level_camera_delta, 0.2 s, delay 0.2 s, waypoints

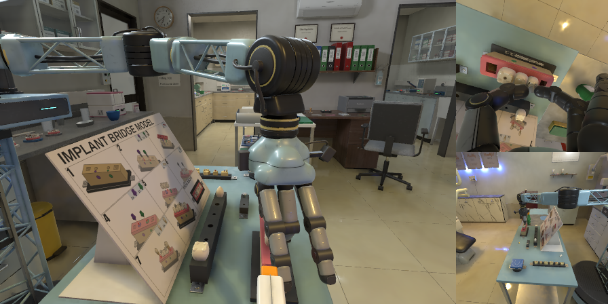R 80 262 378, 0 100 0, 17 0 -99, 8, tips 0 -18 157, 30 121 160, 0 14 159, -30 120 161. Camera 1224, 0 29 96, 100 1 0

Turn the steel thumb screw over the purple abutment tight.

R500501500500560500492t500512494i500488510m500482488r500487508
